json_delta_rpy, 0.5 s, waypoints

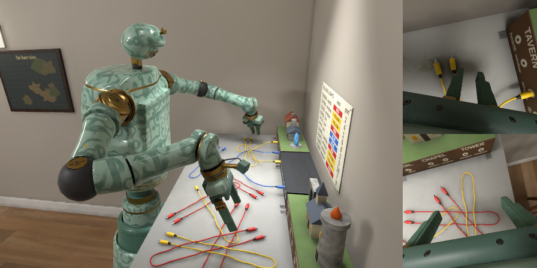R 463 -361 173, 38 -1 -93, -2 -100 0, 110. L 513 540 65, 19 38 -91, 89 -45 0, 24. Base. Camera 516 -972 641, -20 91 -36, 98 20 -5

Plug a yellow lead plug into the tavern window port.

{"right": {"position": {"x": 0.0, "y": -0.2, "z": 0.1}}, "left": {"position": {"x": -26.3, "y": 23.7, "z": -6.1}, "rotation": {"roll": 0.4, "pitch": 0.0, "yaw": 20.6}}, "base": {"forward": 0.1, "left": 0.5, "turn_left": 0.0}}
